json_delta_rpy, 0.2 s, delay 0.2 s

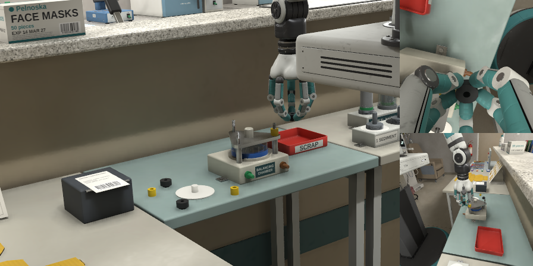R 493 -69 145, 0 0 -100, -75 66 0, 22, tips 0 -20 146, 19 -7 146, 11 15 146, -11 15 146, -17 -6 146. Base. Camera -678 972 532, 81 -53 -26, -56 -82 -6

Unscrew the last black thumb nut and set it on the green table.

{"arm": {"position": {"x": -8.6, "y": -9.5, "z": -24.8}, "rotation": {"roll": 0.1, "pitch": 0.0, "yaw": -18.2}, "grip": 0.04, "thumb": {"thumb_x": 0.0, "thumb_y": 1.0, "thumb_z": 0.0}}}
